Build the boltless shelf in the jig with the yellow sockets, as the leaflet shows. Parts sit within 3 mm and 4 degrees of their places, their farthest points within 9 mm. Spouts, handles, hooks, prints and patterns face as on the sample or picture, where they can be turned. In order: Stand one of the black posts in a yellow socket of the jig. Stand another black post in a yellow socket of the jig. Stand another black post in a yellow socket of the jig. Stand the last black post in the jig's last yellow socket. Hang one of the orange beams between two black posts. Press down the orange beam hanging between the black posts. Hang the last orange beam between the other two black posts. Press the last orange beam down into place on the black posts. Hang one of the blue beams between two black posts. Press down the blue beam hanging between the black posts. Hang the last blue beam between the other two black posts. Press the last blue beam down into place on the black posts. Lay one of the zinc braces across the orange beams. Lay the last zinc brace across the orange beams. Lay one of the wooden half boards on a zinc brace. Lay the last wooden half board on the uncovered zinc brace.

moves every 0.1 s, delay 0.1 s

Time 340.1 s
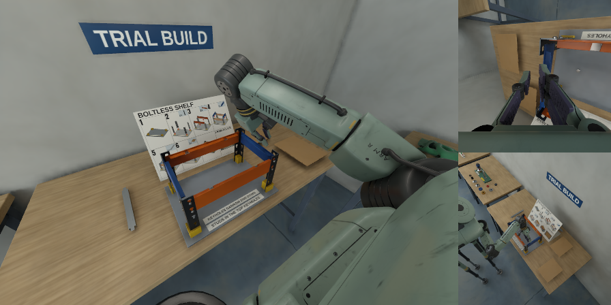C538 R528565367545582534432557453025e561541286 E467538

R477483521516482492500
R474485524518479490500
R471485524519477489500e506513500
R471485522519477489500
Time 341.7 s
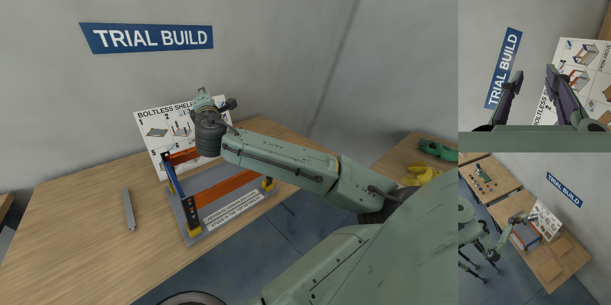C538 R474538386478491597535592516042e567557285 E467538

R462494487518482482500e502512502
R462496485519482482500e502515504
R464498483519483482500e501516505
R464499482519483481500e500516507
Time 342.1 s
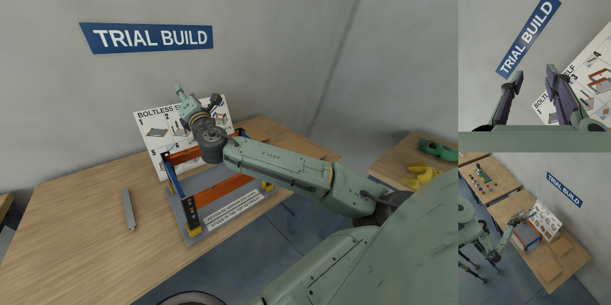C538 R459536381451477584549572549042e567562286 E467538

R465502480519483482500e499520509
R467504478520483482500
R469507477520484482500
R469508476520484482500
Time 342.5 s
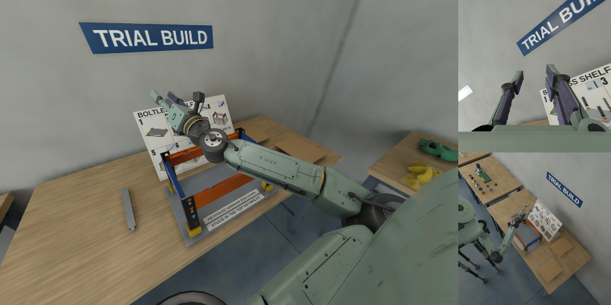C538 R446536373429473565550546573042e567567289 E467538

R470511475520484482500
R472512474521484482500
R474515474521484482500
R476516474521485483500
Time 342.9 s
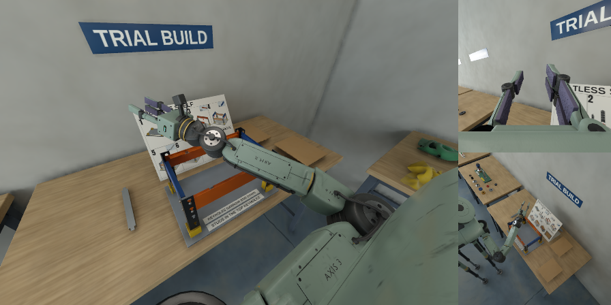C538 R433541363411479540539509592042e564574295 E467538

R478518474521485484500
R479519474521485483500
R481521475522485483500
R483522476522486483500
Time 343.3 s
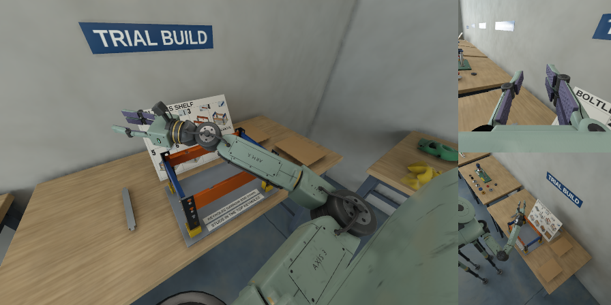C538 R423549351401497513513469594042e559579303 E467538

R485524477522486484500
R486525478522485484500
R488526479522485484500
R490526480522486484500
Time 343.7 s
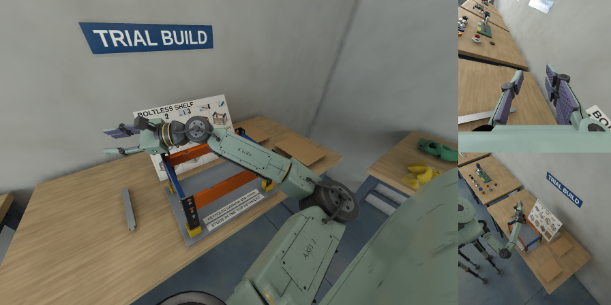C538 R416559342402519494484441579042e553576310 E467538

R492526482522486484500
R492527484523486484500
R493527486523486484500
R495526487523486484500
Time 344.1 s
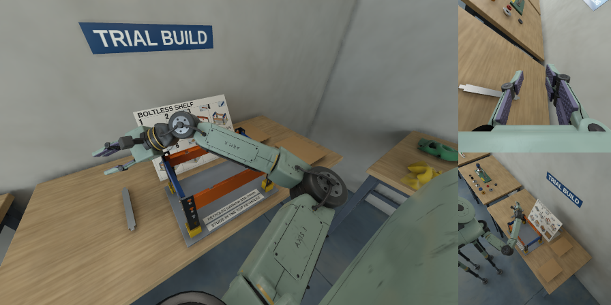C538 R413569335410541486459428555042e549571313 E467538

R496526489523486484500
R497526491523486484500e483469507
R497524493523487484500
R498523494523487484500
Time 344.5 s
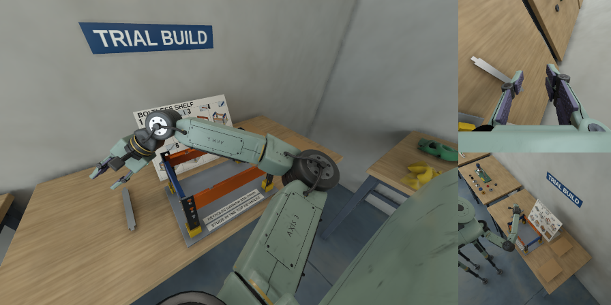C538 R411581330427567488432429515042e541557317 E467538

R498522496523487484500
R498521498524487484500
R498519500524487484500e474483509
R499518501523488484500e473494513
